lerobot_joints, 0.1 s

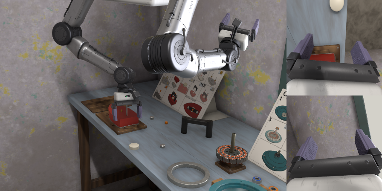R joints -51 16 4 133 9 46 14, 230 -275 514, 76 16 62, 30 -95 -12, 94. L joints -20 31 -65 105 6 -59 129, 8 85 102, -12 -24 -96, -90 44 0, 94. Torso joints 654. Base. Camera -880 -968 696, 64 69 -34, 74 -68 1
{"right_j1.pos": -50.8, "right_j2.pos": 15.9, "right_j3.pos": 4.4, "right_j4.pos": 133.4, "right_j5.pos": 8.9, "right_j6.pos": 46.4, "right_j7.pos": 14.5, "right_grip.pos": 100, "left_j1.pos": -20.3, "left_j2.pos": 31.2, "left_j3.pos": -64.8, "left_j4.pos": 105.4, "left_j5.pos": 6.2, "left_j6.pos": -59.0, "left_j7.pos": 129.0, "left_grip.pos": 100, "t1.pos": 653.8, "forward.pos": 0.0, "left.pos": 0.0, "turn_left.pos": 0.0}

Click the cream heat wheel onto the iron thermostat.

{"right_j1.pos": -50.8, "right_j2.pos": 15.9, "right_j3.pos": 4.4, "right_j4.pos": 133.3, "right_j5.pos": 8.8, "right_j6.pos": 46.5, "right_j7.pos": 14.5, "right_grip.pos": 100, "left_j1.pos": -21.3, "left_j2.pos": 21.0, "left_j3.pos": -68.0, "left_j4.pos": 97.0, "left_j5.pos": -7.9, "left_j6.pos": -65.7, "left_j7.pos": 132.3, "left_grip.pos": 100, "t1.pos": 654.3, "forward.pos": -0.1, "left.pos": -0.1, "turn_left.pos": 0.0}
